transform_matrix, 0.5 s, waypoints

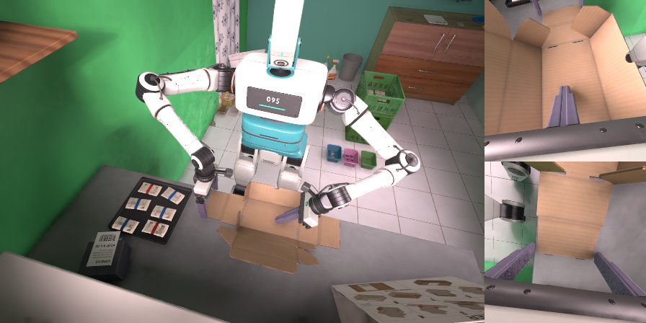R 436 -157 21, 0 0 -100, 100 7 0, 128. L 428 130 20, 11 -62 -78, -99 -8 -8, 0. Base. Camera 906 124 878, -63 -20 -75, -32 95 2
right matrix: -0.074 0.997 0.002 0.436 0.997 0.074 -0.001 -0.157 -0.001 0.002 -1.000 0.021; gripper: 0.128
left matrix: 0.018 -0.994 0.111 0.428 -0.781 -0.083 -0.619 0.130 0.624 -0.075 -0.778 0.020; gripper: 0.000
base: 0.000 0.000 0.000

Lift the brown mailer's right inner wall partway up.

right matrix: -0.073 0.997 0.001 0.438 0.997 0.073 -0.001 -0.157 -0.001 0.000 -1.000 0.011; gripper: 0.120
left matrix: 0.028 -0.995 0.098 0.424 -0.790 -0.082 -0.607 0.131 0.612 -0.060 -0.788 0.008
